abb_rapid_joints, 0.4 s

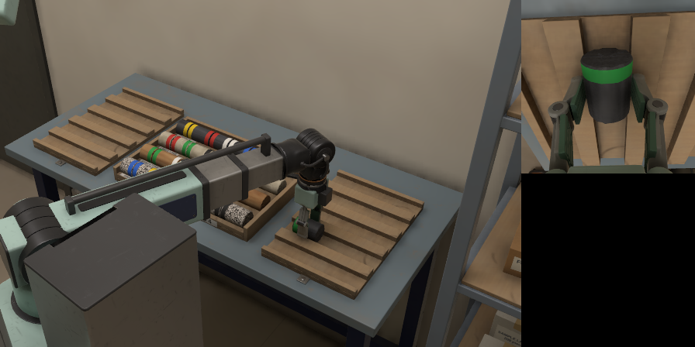R joints 107 89 74 74 0 -89 -114, -130 -581 19, 0 0 -100, 11 -99 0, 47. Torso joints 643. Base. Camera -827 426 1082, 52 -61 -60, -76 -65 1
MoveAbsJ [107.2,89.0,73.9,73.9,0.0,-89.1,-113.8], vmax, fine, tool0;
g_MoveTo 46.6;
Set_torso [642.9];
Set_base [0.0,0.0,0.0];

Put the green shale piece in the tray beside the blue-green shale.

MoveAbsJ [107.1,90.6,73.7,73.7,0.0,-90.7,-113.7], vmax, fine, tool0;
g_MoveTo 34.7;
Set_base [-0.1,0.0,0.0];
